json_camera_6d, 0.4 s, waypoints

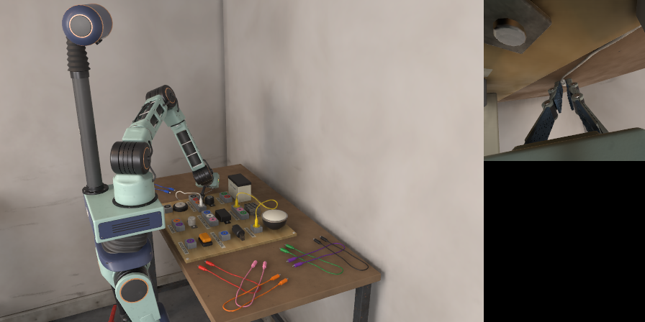R -136 115 2145, 9 21 97, -99 -2 10, 11. Base. Camera 873, -1 -94 -35
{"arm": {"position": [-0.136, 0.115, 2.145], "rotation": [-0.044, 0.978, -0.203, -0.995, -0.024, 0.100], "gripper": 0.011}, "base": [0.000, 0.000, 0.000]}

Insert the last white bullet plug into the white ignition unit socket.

{"arm": {"position": [-0.136, 0.110, 2.143], "rotation": [-0.045, 0.978, -0.205, -0.995, -0.025, 0.099], "gripper": 0.000}, "base": [0.000, 0.000, 0.000]}
